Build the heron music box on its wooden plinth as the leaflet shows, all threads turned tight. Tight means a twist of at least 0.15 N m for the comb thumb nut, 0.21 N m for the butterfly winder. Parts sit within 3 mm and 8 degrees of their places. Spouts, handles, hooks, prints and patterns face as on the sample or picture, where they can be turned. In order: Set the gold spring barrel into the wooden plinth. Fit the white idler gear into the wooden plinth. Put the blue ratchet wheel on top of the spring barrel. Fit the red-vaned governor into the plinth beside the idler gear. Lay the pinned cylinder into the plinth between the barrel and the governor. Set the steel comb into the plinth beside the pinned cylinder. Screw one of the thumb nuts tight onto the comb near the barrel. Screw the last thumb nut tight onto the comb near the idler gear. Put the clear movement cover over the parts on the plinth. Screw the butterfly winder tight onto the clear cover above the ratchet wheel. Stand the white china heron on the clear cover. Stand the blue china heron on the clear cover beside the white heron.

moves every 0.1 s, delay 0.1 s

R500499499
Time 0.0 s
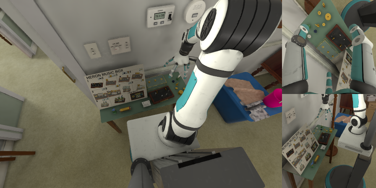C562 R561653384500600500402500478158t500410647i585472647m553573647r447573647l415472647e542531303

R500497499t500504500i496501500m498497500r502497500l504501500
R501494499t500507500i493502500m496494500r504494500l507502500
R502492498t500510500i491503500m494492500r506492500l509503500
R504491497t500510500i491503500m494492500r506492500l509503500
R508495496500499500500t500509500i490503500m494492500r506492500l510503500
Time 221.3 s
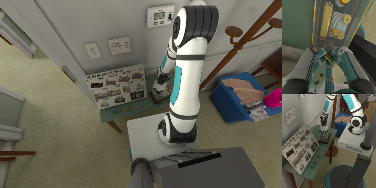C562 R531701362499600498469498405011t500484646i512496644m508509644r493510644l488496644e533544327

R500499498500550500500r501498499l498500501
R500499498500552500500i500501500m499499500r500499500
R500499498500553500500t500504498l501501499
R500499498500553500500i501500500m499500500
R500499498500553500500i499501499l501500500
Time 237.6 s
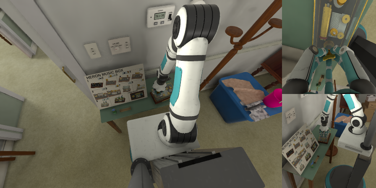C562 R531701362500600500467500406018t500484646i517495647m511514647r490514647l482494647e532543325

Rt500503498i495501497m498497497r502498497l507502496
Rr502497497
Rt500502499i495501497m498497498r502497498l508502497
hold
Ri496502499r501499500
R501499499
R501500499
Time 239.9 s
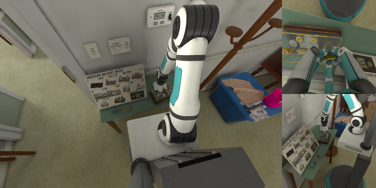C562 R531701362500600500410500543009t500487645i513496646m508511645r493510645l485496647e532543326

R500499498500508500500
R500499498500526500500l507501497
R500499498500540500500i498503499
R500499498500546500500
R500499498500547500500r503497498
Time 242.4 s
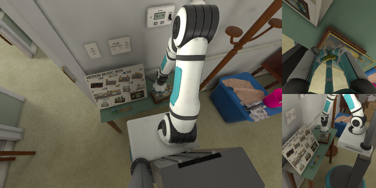C562 R531701362500600500600500492009t500487645i513496646m508511646r493510645l485496647e532543326

R500499500500551500500m497498498
R500499499500551500500
R501499499500552500500
R501499499500548500500
R500499499500530500500t500501499
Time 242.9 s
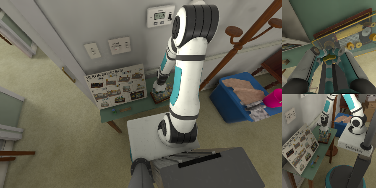C562 R531701362500600500550500413009t500487645i513496646m508511645r493510645l485495647e532543326

Rm498498499
Ri497502498m499498499l505501498
R501499499
hold
hold
Rr500499499
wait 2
R502498499t500501500i499501499m499499499r501500500l502501499
R502497499t500499500i500500501m500499500r501500500l501500500
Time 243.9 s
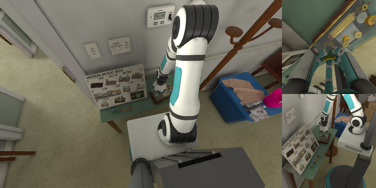C562 R531701362500600500526500403010t500487645i513496646m508511645r493510645l485495647e532543326

R501497499i501500500m501500500r500501500l500500499
R501497500i501500500m501501500l500500499
Rt500499500i501500499r499501500l500500499
R501498499501497500500t500498500i502500499m501502500r499501500l500500499
R501498499501479500500t500495500i506499500m504505500r497504500l496499499
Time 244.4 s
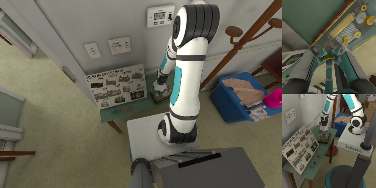C562 R531701362500600500526500403012t500485645i515495646m508512646r492511645l482494648e532543326

R501498499500460501500t500491500i509497500m506508500r494508501l493498498
R501499499500451501500t500492501m506507501l493498499
R501499500500449500500m505506501
R500499499500448500500m503503501r498503501l499500500
R500499499500448500500m500501500
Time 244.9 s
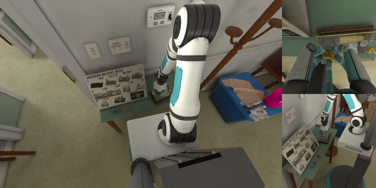C562 R531700362500600500586500450032t500476646i523492646m515521646r487519646l475492646e533543325

R501500499500449500500t500499500m499499500
R501500499500449500500l501500500
R501499499500449500500
R500499499500449500500
R500499499500449500500
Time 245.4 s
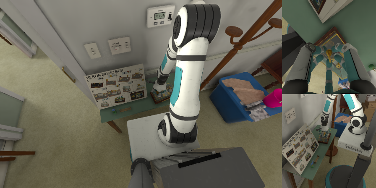C562 R531700362500600500591500542033t500475646i524492646m514520646r486520646l476492646e533543325

R501500500500449500500
R501499500500449500500
R501499499500448500500r499501500
R501499499500448500500
R501500499500449500500
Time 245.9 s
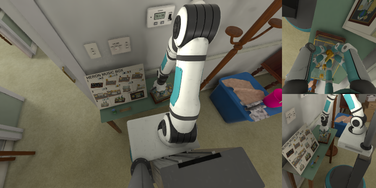C562 R531700362500600500527500596033t500475646i524492646m514520646r486520646l476492646e532543325

R500500499500449500500
R500499499500449500500
R501499499500449500500
R501499499500449500500
R501499500500449500500
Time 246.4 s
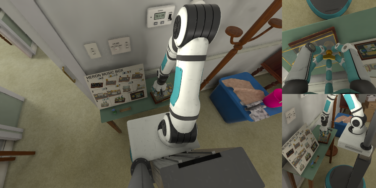C562 R531700362500600500436500577034t500475646i524492646m514520646r485520646l476492646e533543325

R500499500500448500500
R500500499500448500500
R501500499500449500500
R501499499500449500500
R501499499500449500500
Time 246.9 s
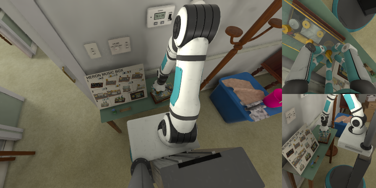C562 R531701362500600500402500482034t500475646i524492646m514520646r485520646l476492646e533543325

R500499499500449500500
R501499499500449500500
R501499499500449500500
R501499499500462500500
R500500500500482500500
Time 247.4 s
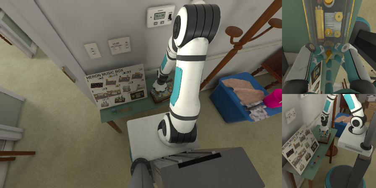C562 R531700362500600500456500410034t500475646i524492646m514520646r485520646l476492646e533543325

hold
R501499499
R501499499t500503500i497501500m498497500r502498500l503501500
R501500499t500506500i494502500m496494500r504495500l506502500
Rt500509500i491503500m494492500r506492500l509503500
Rt500504500i496501500m498497500r502497500l504501500
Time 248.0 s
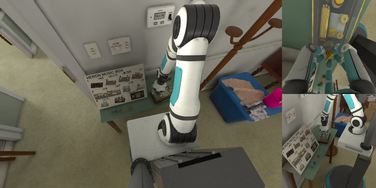C562 R531701362500600500464500407029t500478646i522493646m513518647r486519646l478493647e532543326

Rt500502498i496501497m498496497r502497497l504501497
hold
Rt500503499i493502497m497496498r503496498l505502498
Rt500503500
hold
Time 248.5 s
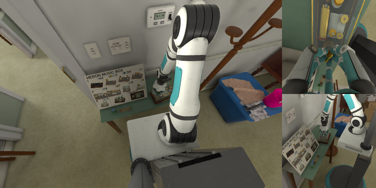C562 R531701362500600500463500407014t500484645i518494646m508511644r491513644l485495644e532543326

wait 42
R500500499
hold
R500500499
R500500499501512500500
R500500499501530500500
R500500499500541500500
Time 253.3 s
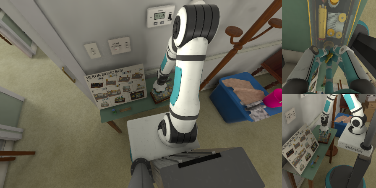C562 R531701362500600500452500413011t500486645i517494646m507510644r492512644l487495645e532543326

R501500500500544500500
R501499500500544500500
R500499500500545500500i496502498
R500499500500545500500
R501499500500544500500
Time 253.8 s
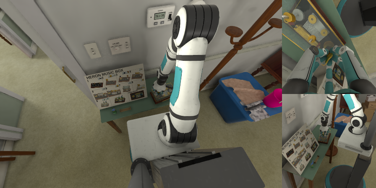C562 R531701362500600500403500476011t500486645i516494646m507510644r492512644l487496645e532543326

R501499500500544500500
R501499500500545500500
R501499499501534500500
R501499499501515500500
R501499500500503500500
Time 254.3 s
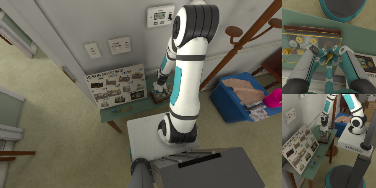C562 R531701362500600500411500546012t500486645i516494646m508510644r492512644l487496645e533543326

hold
hold
hold
R501499499500503500500
R501499499500519500500
R501499500500536501500
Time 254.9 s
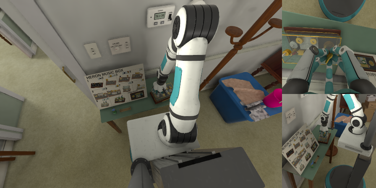C562 R531701362500600500412500548012t500486645i516494646m508510644r492512644l487496645e532543326

R501499500500545501500
R501499499500547500500
R501499499500546500500
R501499499500546500500
R502499499500547500500
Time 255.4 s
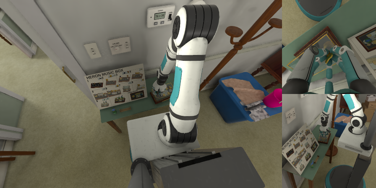C562 R531701362500600500471500596012t500486645i516494646m508510644r492512644l487496645e533543326

R501499499500547500500
R501499499500546500500
R502499499500546500500
R502499499500547500500
R501499499500544500500
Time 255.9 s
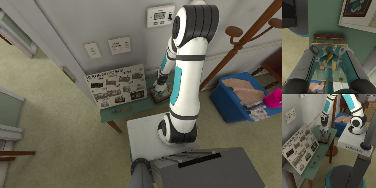C562 R531701362500600500555500584012t500486645i516494646m508510644r493512644l487496645e533543326

R501499499500527500500
hold
hold
R501499498500500501500
hold
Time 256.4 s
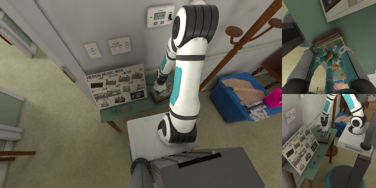C562 R531701362500600500584500554012t500486645i516494646m508510644r493512644l487495645e532543326

hold
hold
hold
R501499499500521500500
R501499499500542500500
R501499498500550500500
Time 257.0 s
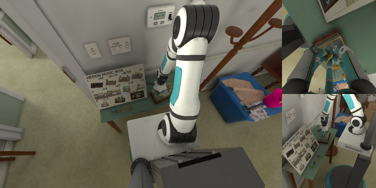C562 R531701362500600500590500543012t500486645i516494646m508510644r493512644l487495645e533543326

R501499498500550500500
R501498499500550500500
R501498499500550500500
R501499498500550500500
R500499498500551500500
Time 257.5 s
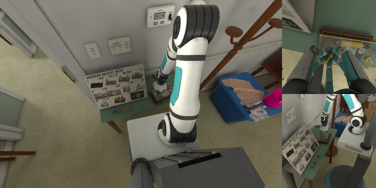C562 R531701362500600500588500453012t500486645i516494646m508510644r493512644l487495645e533543326

R500499499500551500500
R500499499500547500500
R500498499500529499500
hold
R500499499500501500500
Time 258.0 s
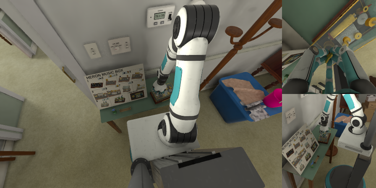C562 R531701362500600500526500404012t500486645i516494646m508510644r492512644l487495645e532543326

hold
hold
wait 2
R501498499
R501497499t500498500i498501498m501502500r498501500l498500500
R500497499t500493501i503500499m504506501r495505501l493498501
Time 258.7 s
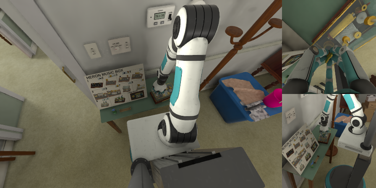C562 R531701362500600500525500403012t500486645i517494646m508510644r492512644l486495645e533543326

R500497499t500490502i507499500m507509502r493508502l491497502
Ri506499500m506508502l491497502
R501498499501497500500i505499500
R501499499501479500500i502499500
R501499499500459500500l499500500
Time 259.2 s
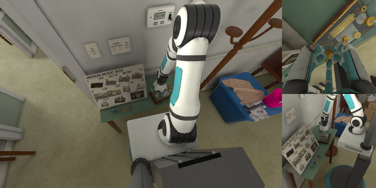C562 R531700362500600500531500405033t500475647i524492646m514519646r486520646l477492647e533543325

R500499499500450500500
R500499500500448500500
R501500499500448500500
R501500499500448500500
R501499499500448500500
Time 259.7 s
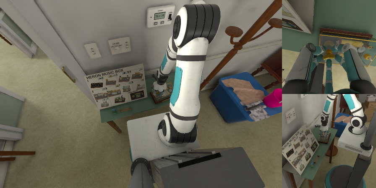C562 R531700362500600500591500459033t500475647i524492646m515520646r485520647l476492647e533543325

R501499499500447500500
R501499499500447500500
R501499499500448500500
R500499500500448500500
R500500500500448500500
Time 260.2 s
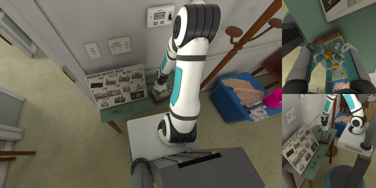C562 R531700362500600500579500561033t500475647i524492646m515520646r485520647l476492647e533543325

R501500499500448500500
R501499499500448500500
R501499499500448500500
R500499499500448500500
R500499499500448500500
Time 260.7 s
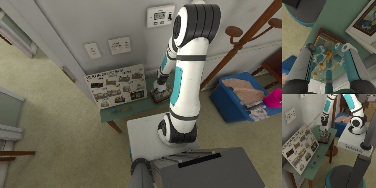C562 R531700362500600500493500600033t500475647i524492646m515520646r485520647l476492647e533543325

R501499499500448500500
R501500499500448500500
R501500500500448500500
R501499500500448500500
R501499499500448500500
